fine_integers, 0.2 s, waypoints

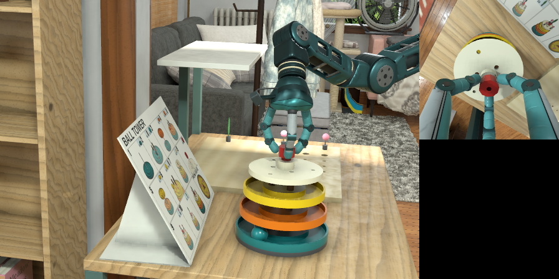R 509 435 212, 1 0 -100, 19 -98 1, 36, tips 0 -26 152, 22 13 152, -23 13 152. Base. Camera 431 1729 585, 18 -95 -27, -98 -20 3
50886,43488,21236,31212,3029,140,3565,0,-2589,15206,2240,1293,15210,-2306,1331,15189,0,0,0

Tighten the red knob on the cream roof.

50896,43553,21296,30428,7696,66,2161,0,-2010,14952,1282,739,14861,-1342,773,14839,-4,1,2
